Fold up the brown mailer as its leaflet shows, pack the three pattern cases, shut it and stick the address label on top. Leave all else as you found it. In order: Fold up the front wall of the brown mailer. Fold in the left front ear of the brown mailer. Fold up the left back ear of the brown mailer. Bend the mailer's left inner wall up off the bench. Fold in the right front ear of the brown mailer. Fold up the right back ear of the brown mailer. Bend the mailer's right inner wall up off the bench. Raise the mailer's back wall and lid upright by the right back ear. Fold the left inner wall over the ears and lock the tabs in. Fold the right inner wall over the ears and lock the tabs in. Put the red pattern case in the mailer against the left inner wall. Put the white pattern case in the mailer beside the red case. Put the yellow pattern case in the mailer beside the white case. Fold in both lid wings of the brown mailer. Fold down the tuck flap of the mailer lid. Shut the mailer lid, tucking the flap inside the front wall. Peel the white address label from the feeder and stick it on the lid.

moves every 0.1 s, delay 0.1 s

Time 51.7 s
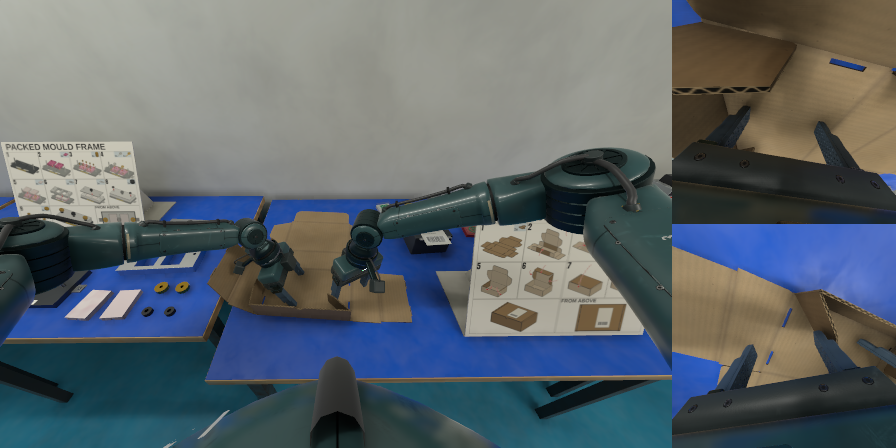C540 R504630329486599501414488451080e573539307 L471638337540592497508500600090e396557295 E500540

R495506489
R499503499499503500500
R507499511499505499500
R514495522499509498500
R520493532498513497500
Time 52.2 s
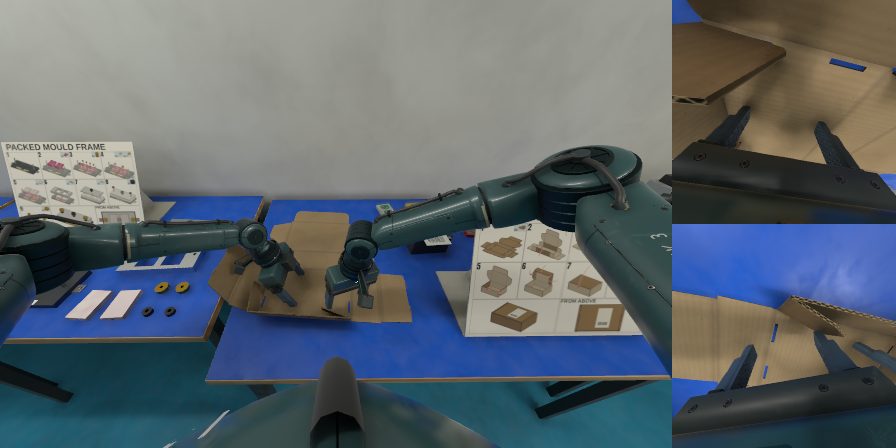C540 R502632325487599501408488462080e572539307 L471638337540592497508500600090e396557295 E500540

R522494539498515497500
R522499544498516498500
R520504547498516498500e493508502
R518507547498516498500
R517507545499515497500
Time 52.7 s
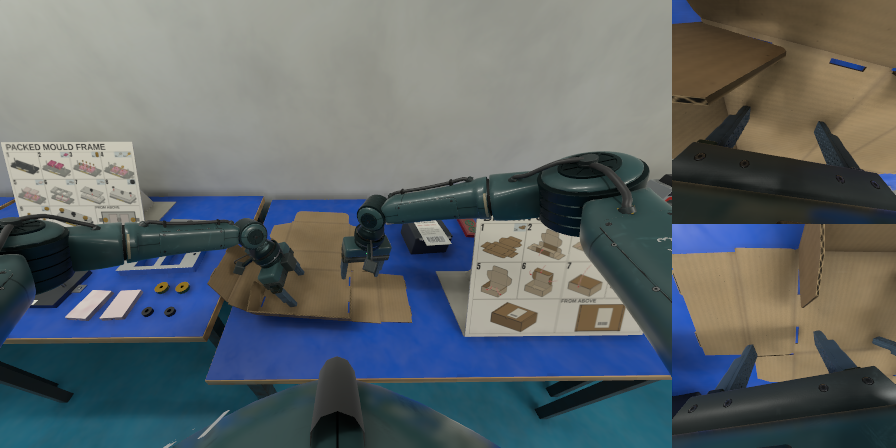C540 R513630345491600501401491488080e573541307 L471638337539592497508500600090e396557295 E500540

R514506537499512498500
R510504527499509499500
R505503515500505499500
R502503507
R500502503
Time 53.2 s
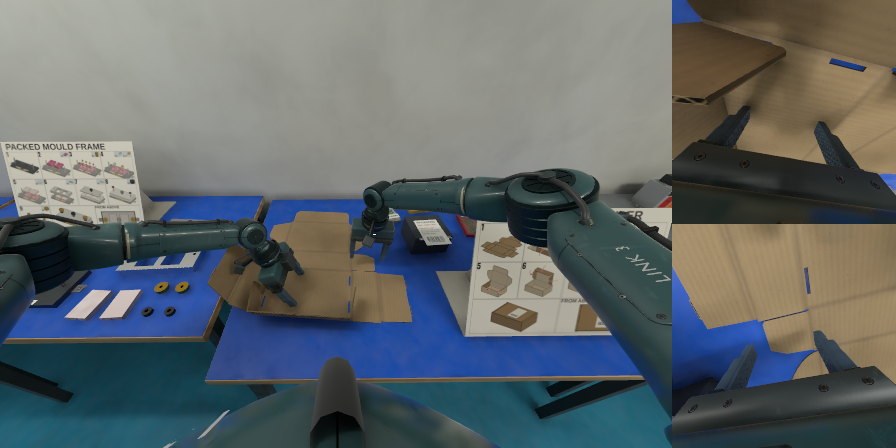C540 R519631360494600500400494508080e566547308 L471638337540592497508500600090e396557295 E500540

hold
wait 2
R500503503
R499504504
hold
hold
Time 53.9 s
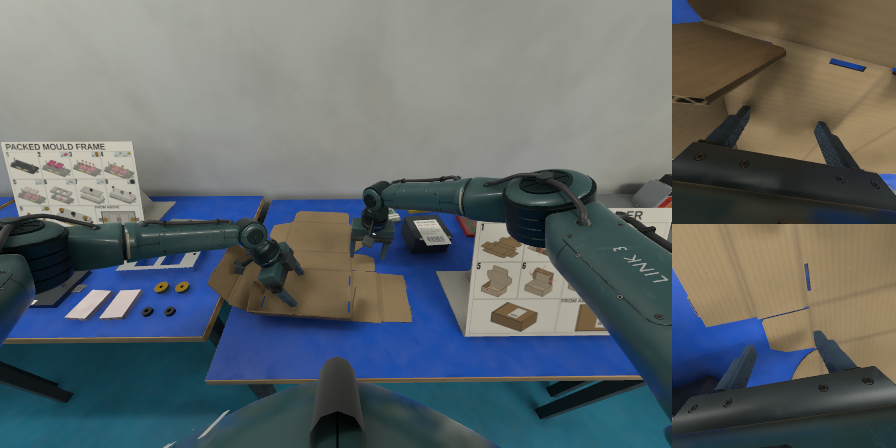C540 R519632361495600501400495508080e566547308 L471638337540592497508500600090e396557295 E500540

hold
R499509501
R498516501
R496519500
R496517500
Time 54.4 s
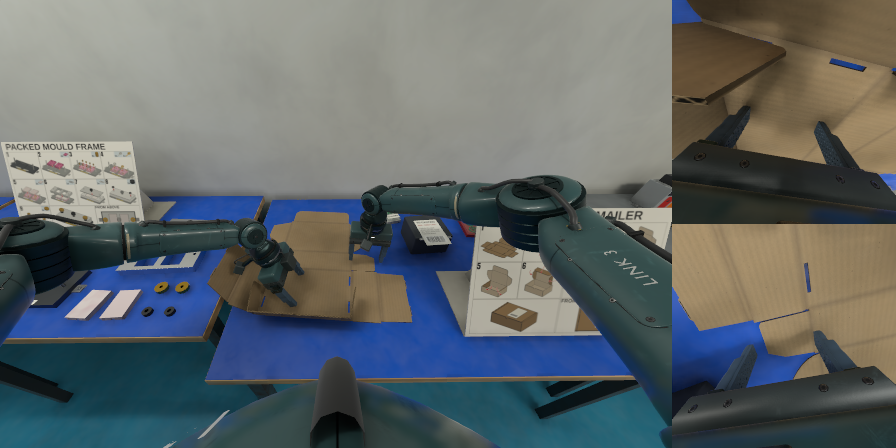C540 R519636361495600501400494508080e565549308 L471638337540592497508500600090e396557295 E500540

R494512501
R493507502
R491503503e492499500
R491503502e491499501
R493502502
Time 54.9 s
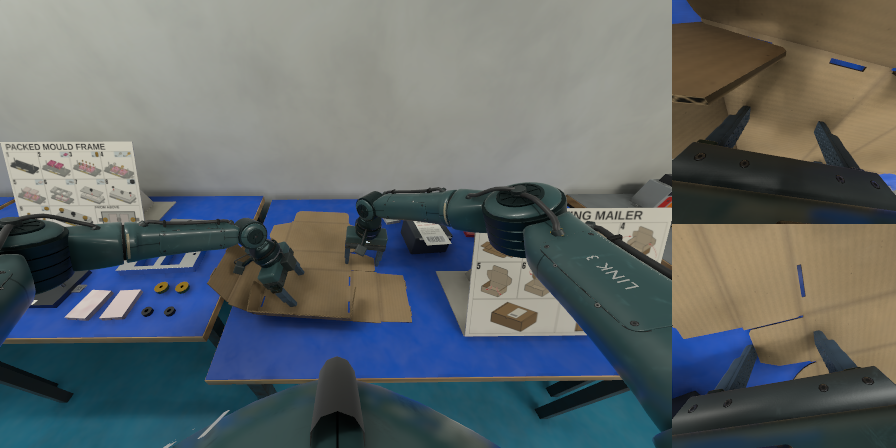C540 R516639361495600501400495508081e561552308 L471638337539592497508500600090e396557295 E500540

R494500502
R494497502
R494494502
R493490501
R491486501
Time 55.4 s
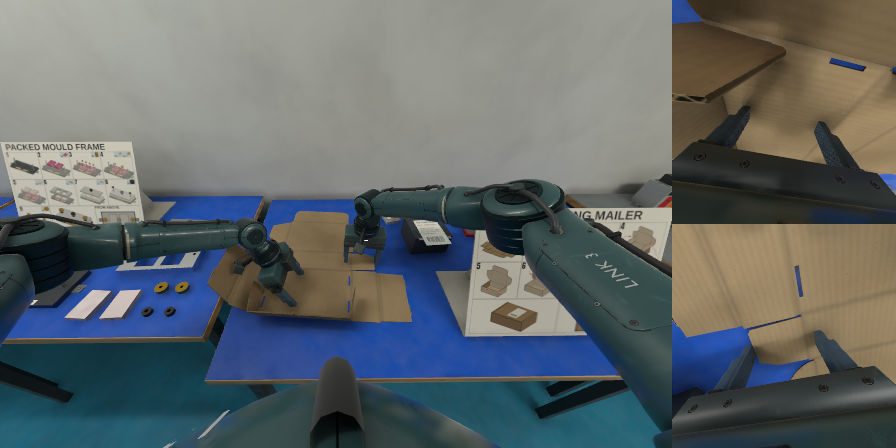C540 R515637361496600501400496508082e560551308 L470638337539592497508500600090e396557295 E500540

R487482502
R482479502
R475478502
R468480503
R463487503499499503500e476496500
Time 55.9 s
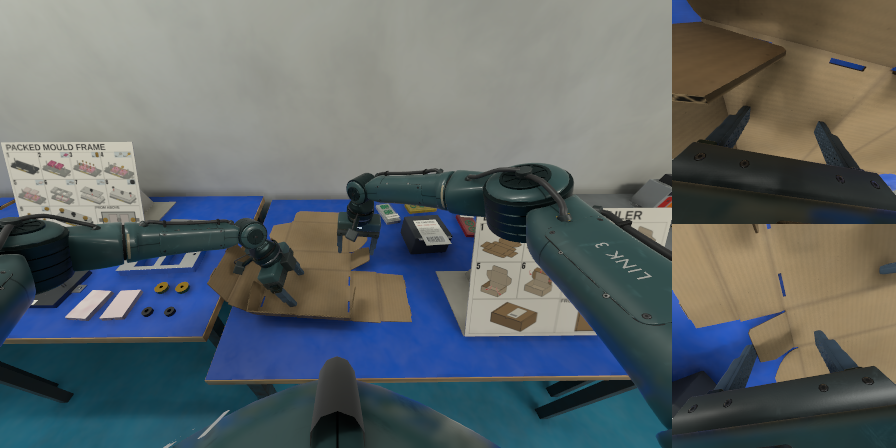C540 R509625361497600501400497508082e559546309 L470638338539592497508500600090e396557295 E500540

R461494504500499505500e474500500
R460503504500500509500
R460510504500500513500
R465519504501500514500
R470526504501500513500
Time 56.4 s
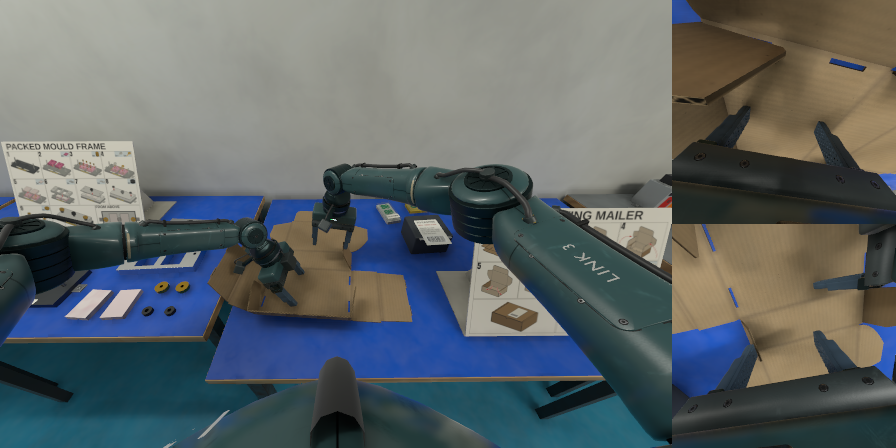C540 R490621363485599501401485508079e547546309 L471638338540592497508500600090e397557295 E500540

R479529503500500510500
R485524503500500507500
R492515502500500504500
R498505502
R506492501500500499500
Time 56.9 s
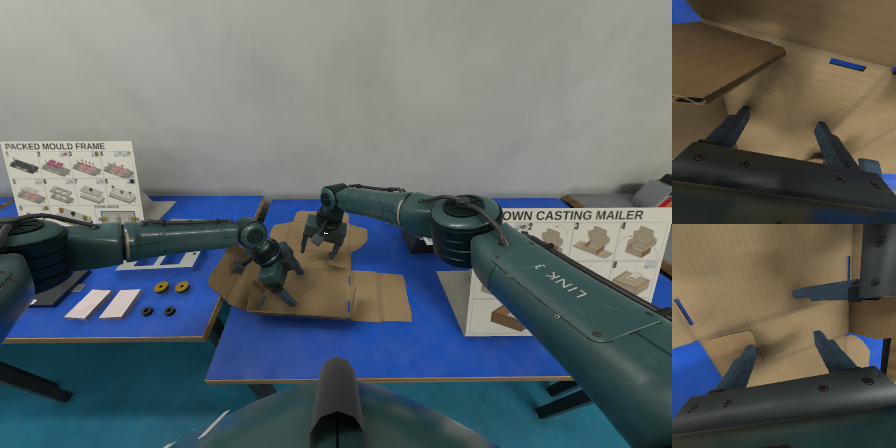C540 R482631363472596502404472507080e542556307 L471638337540592497508500600090e396557295 E500540

R514482500499500496500
R523474498499500494500e521470505
R527472495499500493500
R534474491499500492500
R538480487498500492500
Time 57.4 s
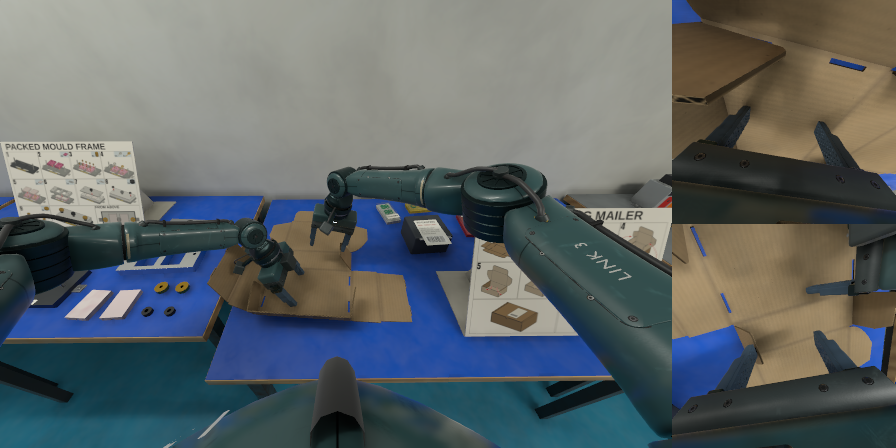C540 R491620361481598502402481507080e551546309 L471638337540592497508500600090e396557295 E500540

R542489480498500494500
R544499472499500495500e544478493
R545504467499500495500
R544507467499500495500
R543515470498500496500
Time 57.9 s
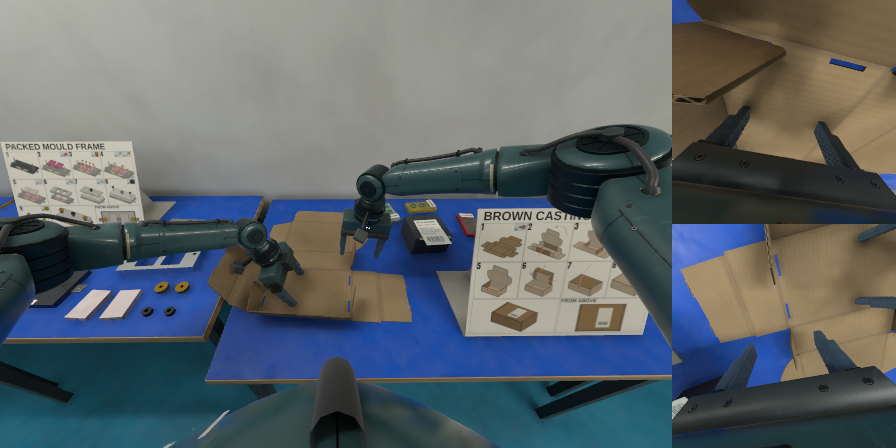C540 R514615347491600502401491507080e572533306 L471638337540592497508500600090e396557295 E500540

R541524473
R538531477e530506488
R533534481499500499500e526512489
R526530486e523519490
R518522491
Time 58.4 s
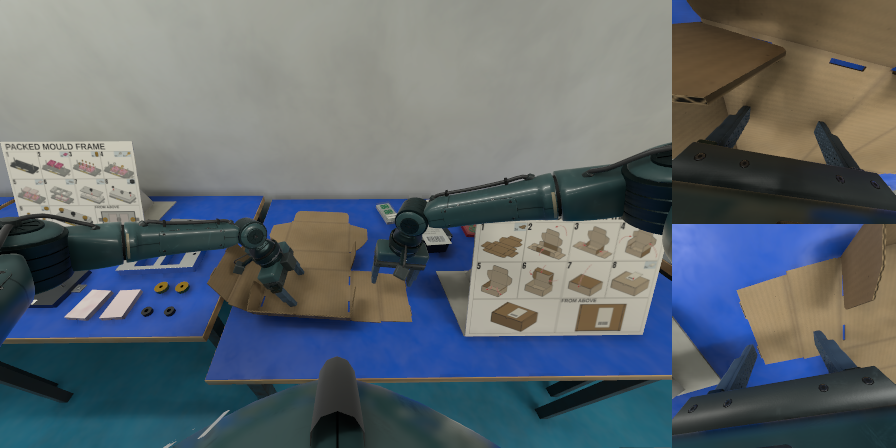C540 R533628333494600501400494508080e590534300 L471638337540592497508500600090e396557295 E500540

R510512497
R503505500
hold
hold
R500508503500501500500
R499515504500503500500
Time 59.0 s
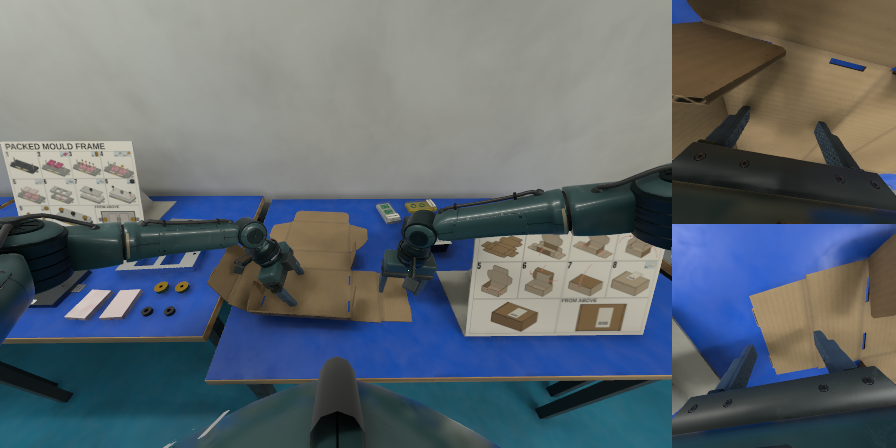C540 R537632331495600501400495508080e594539298 L471638337540592497508500600090e396557295 E500540

R499519504499504500500
R498517504499504500500
R496512503500503500500
R493506502
R490504502
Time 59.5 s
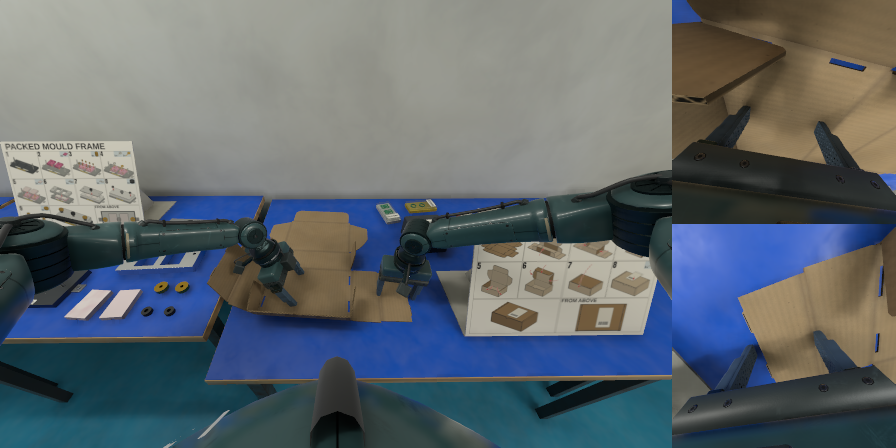C540 R536638332495600501401495514081e592543299 L471638337540592497508500600090e396557295 E500540

R489504502
R492502502
R494501502
R494499502496500502500
R494497502492500502500
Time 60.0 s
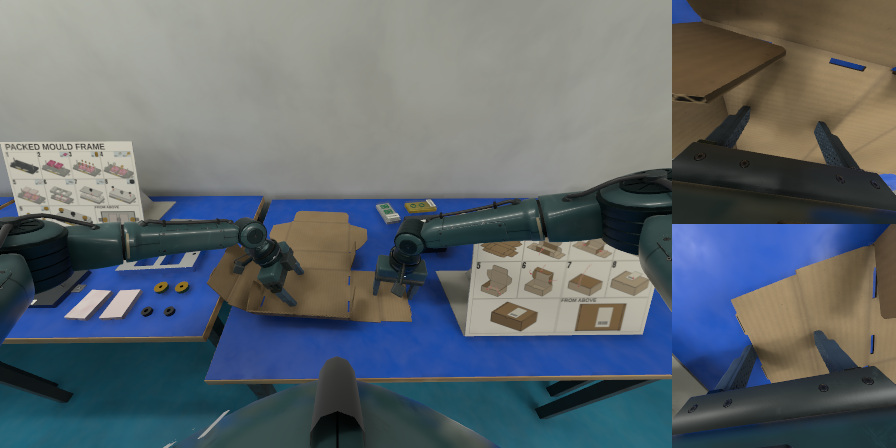C540 R534638333496600501401496514081e590543300 L470638337539592497508500600090e396557295 E500540

R494497502487501503500
R494497502484500504500
R492496500485495504500e490507504
R491492499490491503500e489500505
R489488499495491502500
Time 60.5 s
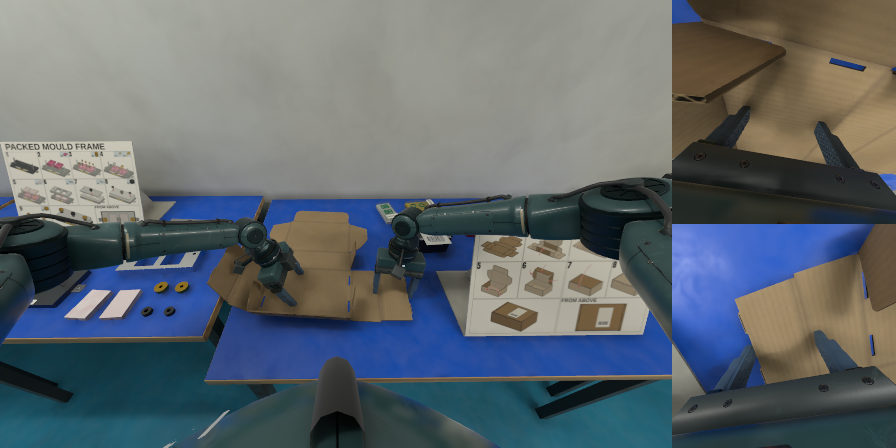C540 R534637332494598479401496513082e586547302 L470638337539592497508500600090e396557295 E500540

R487485500498494502500
R484483502
R480481503
R475477503
R471474503
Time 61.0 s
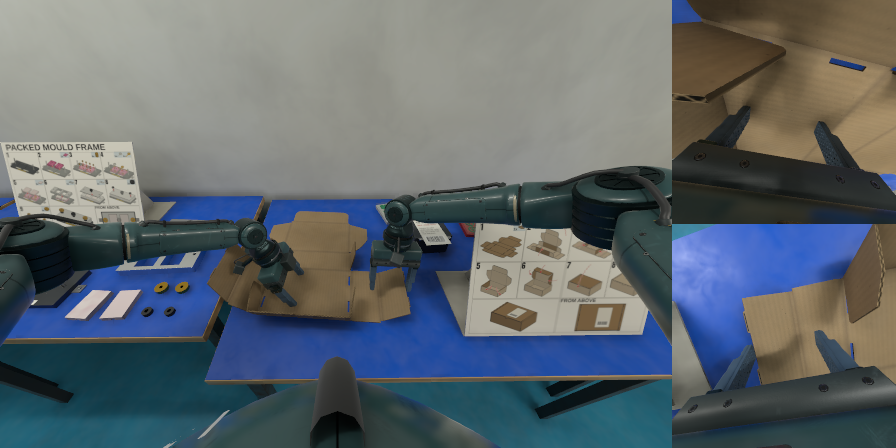C540 R530629332496597474400498504082e583543303 L470638338539592497508500600090e396557295 E500540

R469475504
R469476504
R467479504e478488506
R465482505
R463486505500500503500
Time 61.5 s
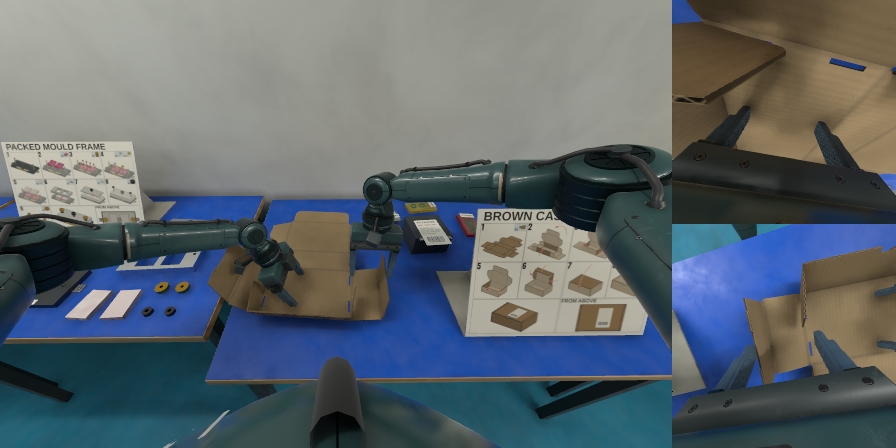C540 R516615333495596474400495504080e575537306 L471638337540592497508500600090e396557295 E500540

R461489506500501507500
R460492506500502511500
R460494507500504514500e491507502
R462497506500505517500e498510501
R466499506500505519500e504513500
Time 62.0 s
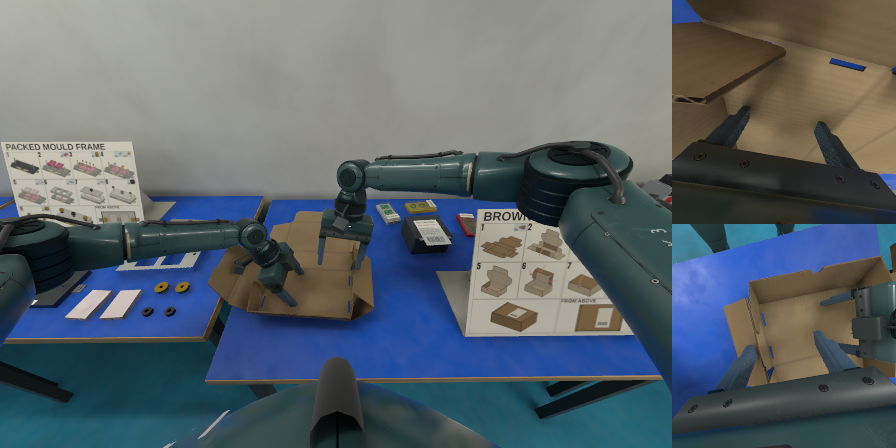C540 R496609334481595475402482507080e566538308 L471638337540592497508500600090e396557295 E500540

R472501506500504519500
R477502505500504516500
R486502504500503510500
R496501502500501503500
R509499501501498495500
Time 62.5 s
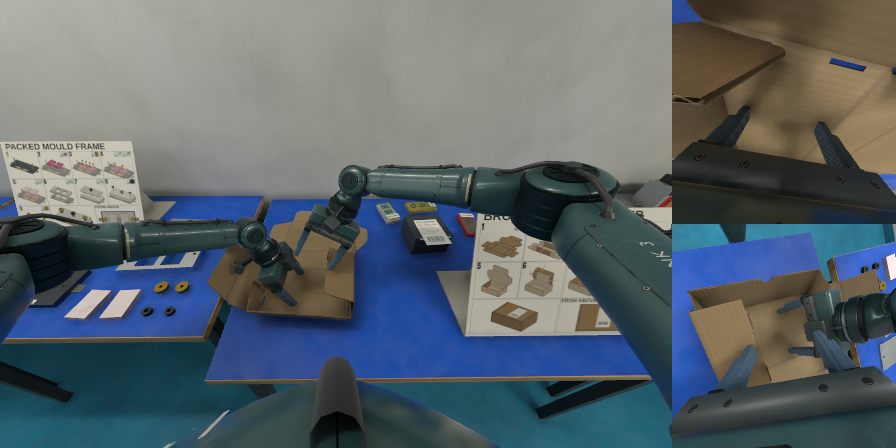C540 R482607336454586478411456514080e568545308 L471638337539592497508500600090e396557295 E500540

R519496499501495488500
R524493498502493485500
R523492498503492484500
R519492497504490486500
R512492497504488488500
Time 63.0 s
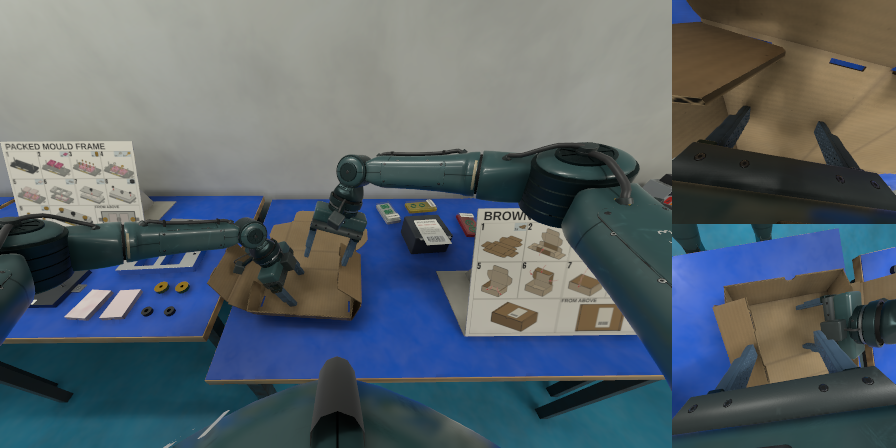C540 R491604334473594478404473504080e568537308 L471638337540592497508500600090e396557295 E500540

R508493497505486490500e490482499
R506493497505486491500
R504496499503491495500
hold
hold
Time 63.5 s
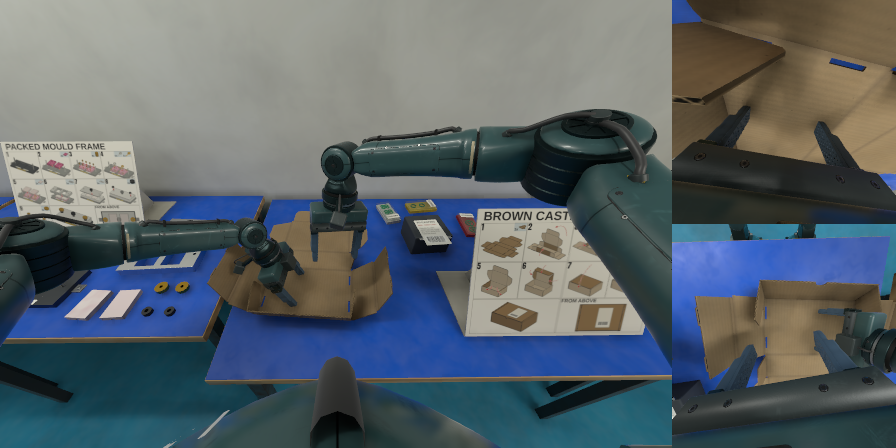C540 R496600332493598483402490481080e564530307 L471638337540592497508500600090e396557295 E500540

hold
R503504508501492500530
R507506513502484501500
R510508516503481502500
R511508516503481502500
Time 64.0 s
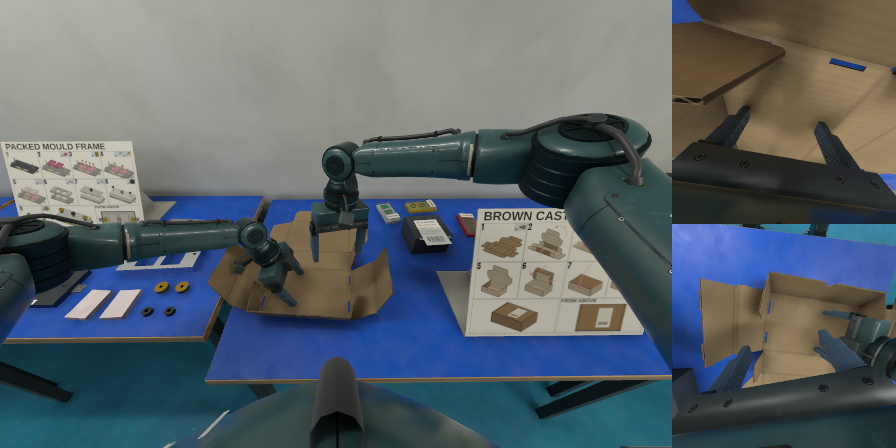C540 R497601335494599484406489467097e564531307 L471638337540592497508500600090e396557295 E500540

R510508516503481502500
R509507516503481502500
R510508516503481501500e502503500
R510508515503481501500e502502500
R509508516503480501500e502505500
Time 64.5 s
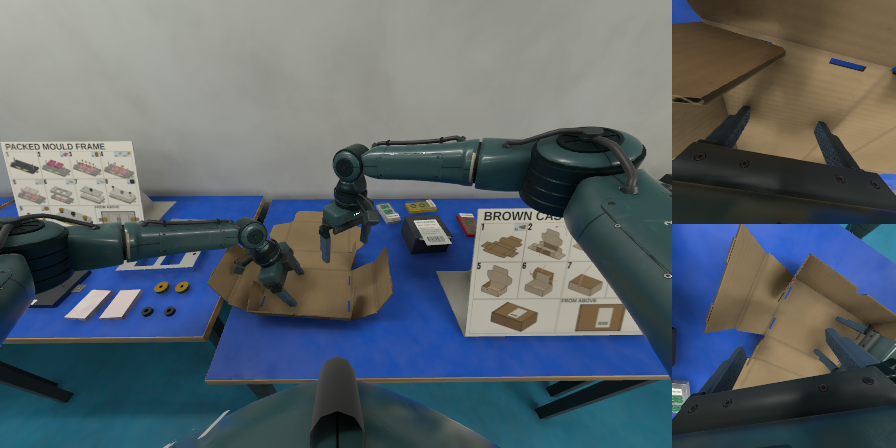C540 R503604342496599489423490436110e566534307 L471638337540592497508500600090e396557295 E500540

R508509516502480502500e500506501
R507510516502481501500
R507510517502481501500
R506511517501481501500
R505512518501480500500
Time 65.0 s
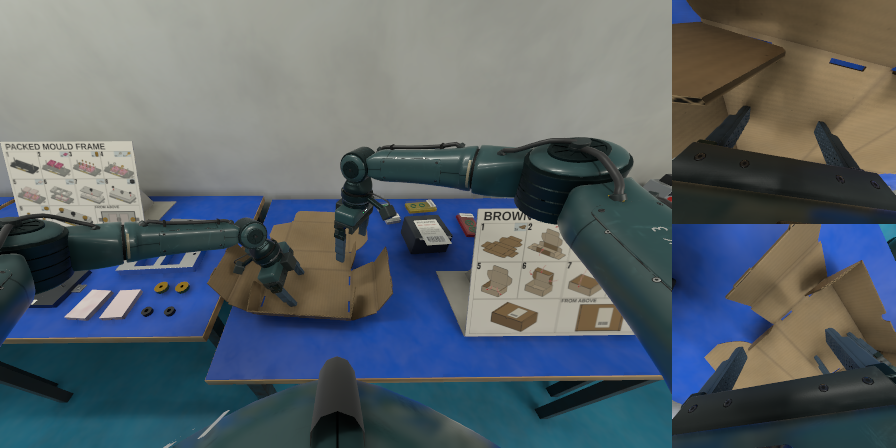C540 R507608349496600492451491414110e566537308 L471638337540592497508500600090e396557295 E500540

R504513518501480500500
R504514518501480500500
R504517517500481499500
R503521516501482499500
R502527510503487499500
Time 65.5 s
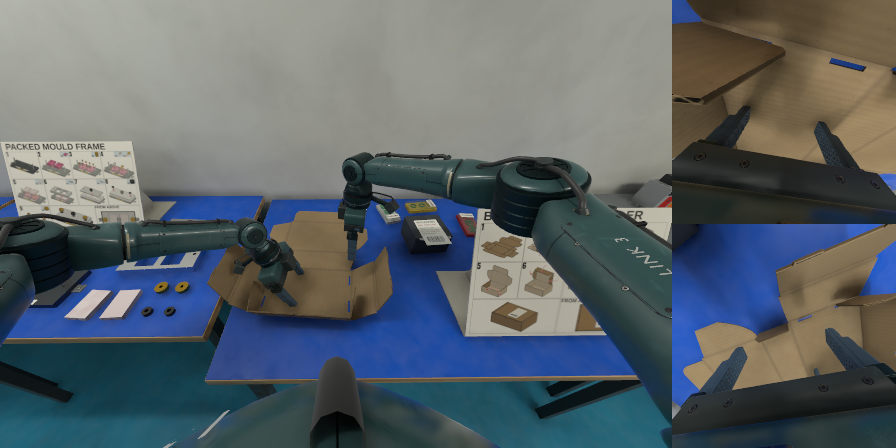C540 R509615357499600493484493402110e561543309 L471638337540592497508500600090e396557295 E500540

R501531504505493500500e501509500
R500528498504497500500
R500522495503499500500
R500512491
R499502488
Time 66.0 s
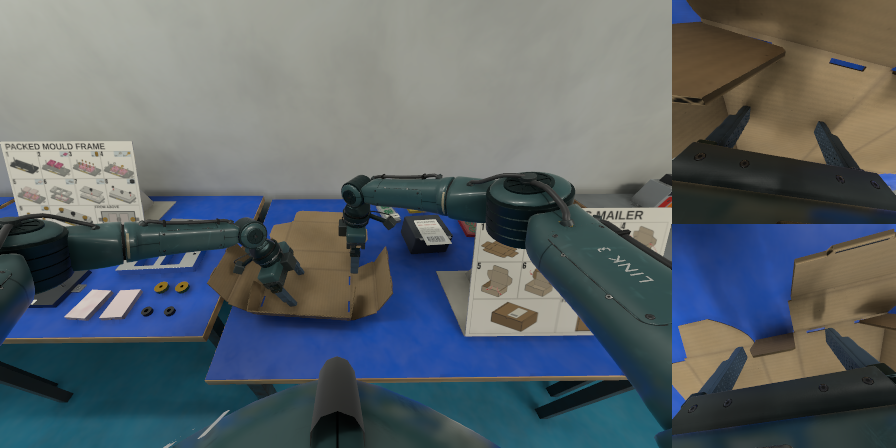C540 R509627357500600500494500400110e560548309 L471638337540592497508500600090e396557295 E500540

R499493487498500500500
R498490483494500500500
R497487479491501500500
R497487474490501500500
R497490470490500501500
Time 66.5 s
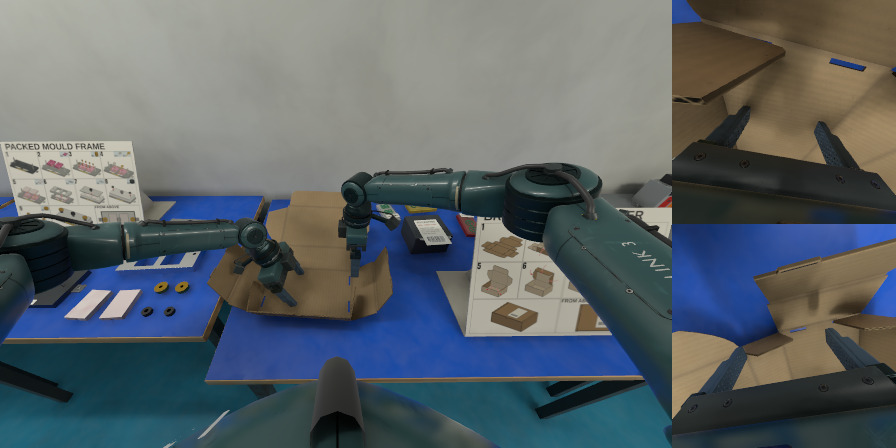C540 R509621349500600495492495400110e565545308 L471638337540592497508500600090e396557295 E500540

R497494469490500501500
R497500469e508495498
R498505471
R499509475499500500500
R499512481502500499500
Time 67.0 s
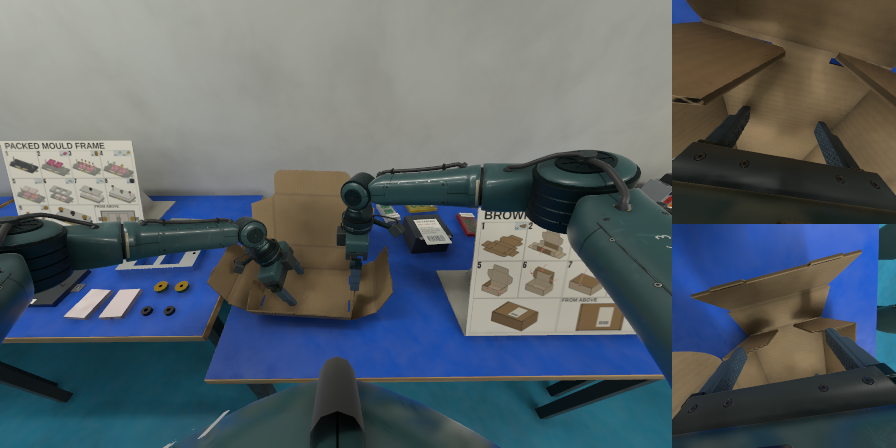C540 R508617335499599489492488401110e570541307 L471637338540592497508500600090e396557295 E500540

R499513486505500499500
R499513489506500499500
R500510494503500500500
hold
hold
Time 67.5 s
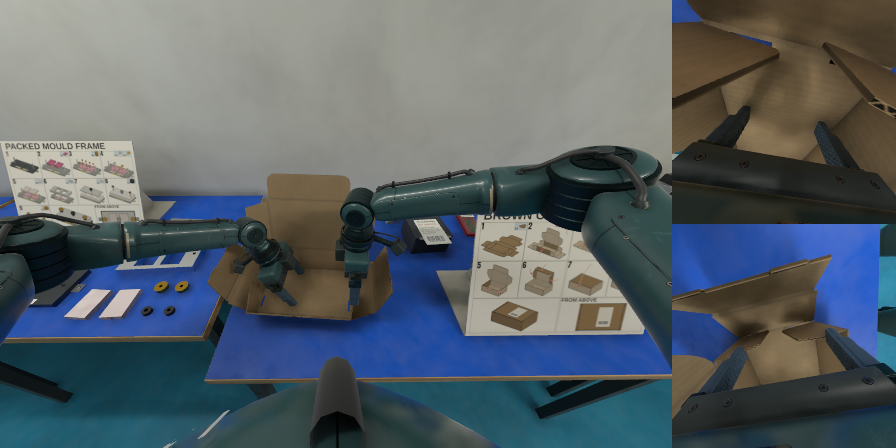C540 R507619329499600498492497400110e574539307 L471637338540592497508500600090e396557295 E500540

R501511500
R501511501500500499460 L500519499500500501460
R500511504501500500460 L500518499
R499511507501500501460 L500517498
R497512508501499503460 L500516497
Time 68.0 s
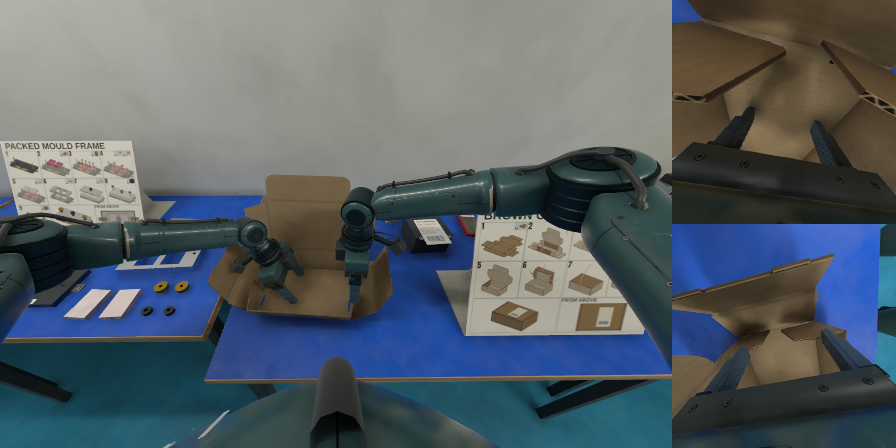C540 R507619330498600497492497400096e574539306 L471637338539592497508500600073e396557295 E500540

R497512507502499503467 L501515497
R498511507502500503500 L501514498
R498510506501500503500 L501512498
R499509504 L501511497500499500500
R500509502 L500509497
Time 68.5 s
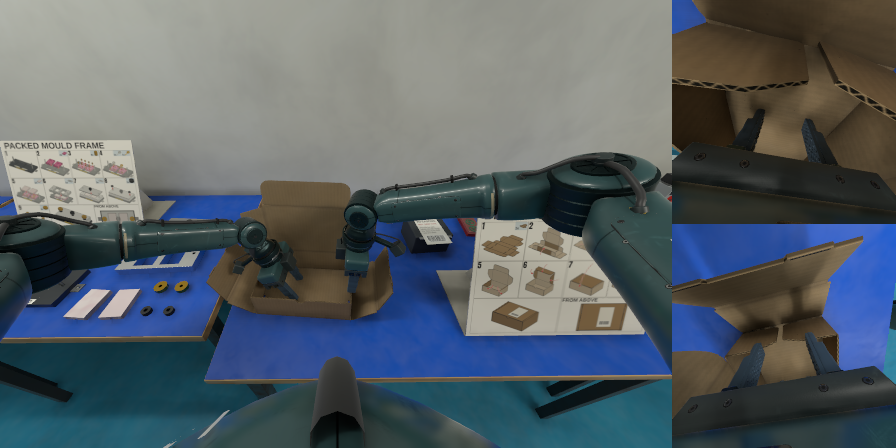C540 R506621332493600501493500400058e575541306 L471637337539592497508500600052e396556295 E500540

L498499498499498502500
R501509502 L495487499499496504500
L492472502501494505500e494476499
L489464502501493506500
L484462502501489506500
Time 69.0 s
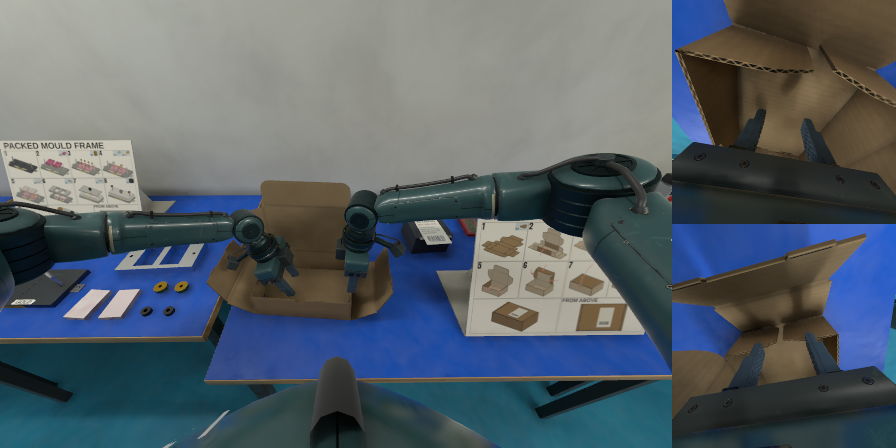C540 R506621332493600501493501400057e575541306 L468630336534594500501500600050e394552294 E500540

L480462501502484506500
L476465501503481506500
L475470500503480505500
L474474500503479504500e484481483
L474477501503479503500e484483482
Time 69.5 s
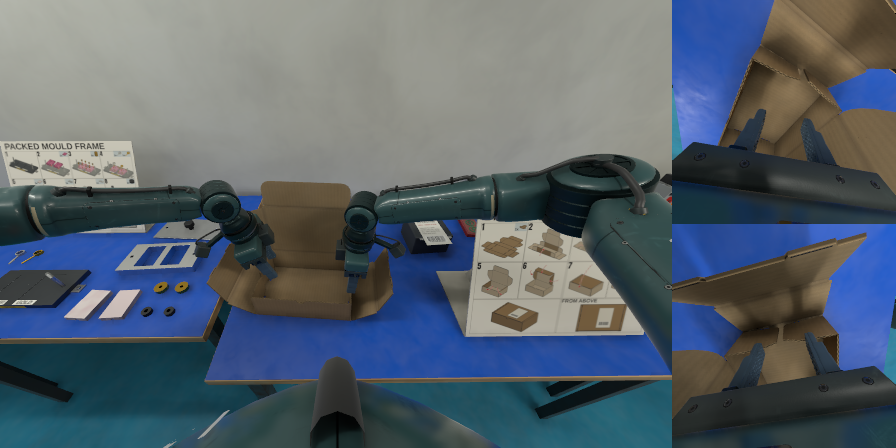C540 R506621332493600501493501400057e575541306 L457611336522597513471494596050e386540287 E500540

L474482502501479502500
L475487503499478500500
L477492504497478498500
L478496505497479496500
L478499506496479495500
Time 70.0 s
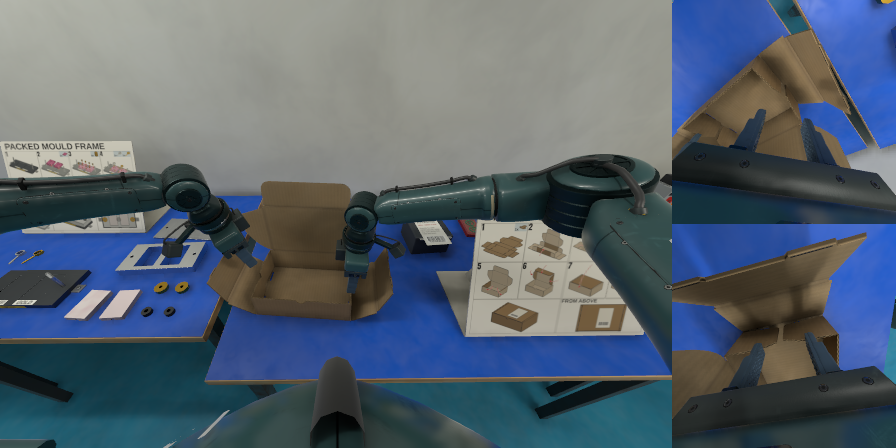C540 R506621332493600501493501400057e575541306 L444603336515597520437494577050e379535279 E500540

L479501506495479494500
L480501507495480494500
L480501507496480495500e494500491
L479500506496479495500e495499492
L479500506496479494500
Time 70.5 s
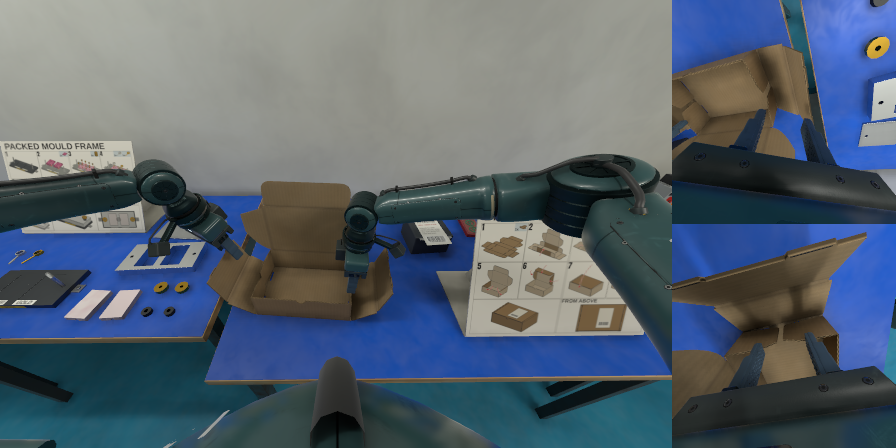C540 R506621332493600501493501400057e575541306 L433603339517597519413506549050e375536273 E500540

L478501506496480494500
L477503507496480494500
L472505507496483494500
L468508506497487494500
L470510505499493496500
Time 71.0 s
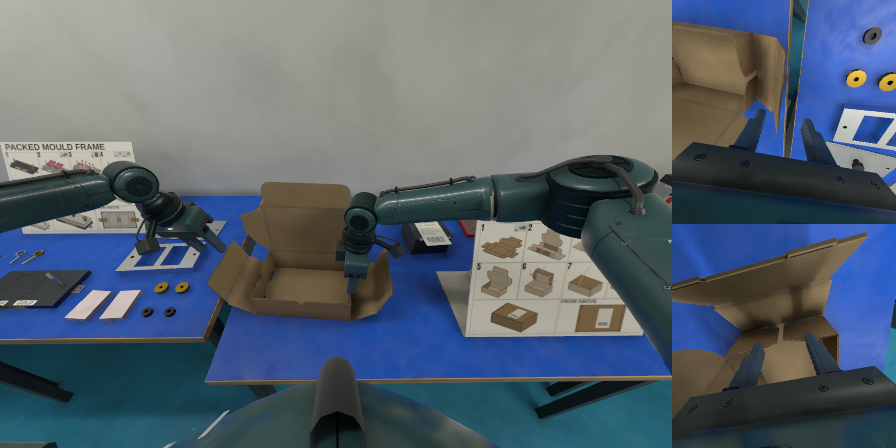C540 R506622332493600501493501400057e575542306 L420604342522596519403519516050e371538268 E500540

L476509504500498498500
L487506502501500499500
hold
L500501501
hold
